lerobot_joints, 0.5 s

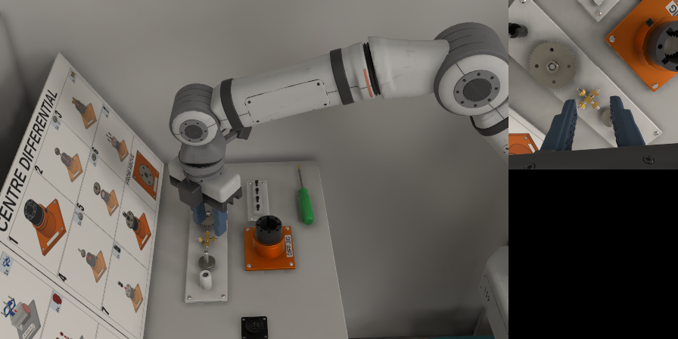R joints 3 35 73 -2 73 125, 679 -41 62, -2 -3 -100, -79 61 0, 34. Torso joints 250. Base. Camera 595 675 794, 1 -76 -65, -100 0 -2
{"j1.pos": 3.1, "j2.pos": 35.0, "j3.pos": 73.2, "j4.pos": -1.8, "j5.pos": 72.7, "j6.pos": 125.1, "grip.pos": 31, "t1.pos": 249.5, "forward.pos": 0.0, "left.pos": 0.0, "turn_left.pos": 0.0}

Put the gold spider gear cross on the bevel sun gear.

{"j1.pos": 3.8, "j2.pos": 35.8, "j3.pos": 73.3, "j4.pos": 0.0, "j5.pos": 70.6, "j6.pos": 129.7, "grip.pos": 31, "t1.pos": 249.5, "forward.pos": 0.1, "left.pos": 0.0, "turn_left.pos": 0.0}
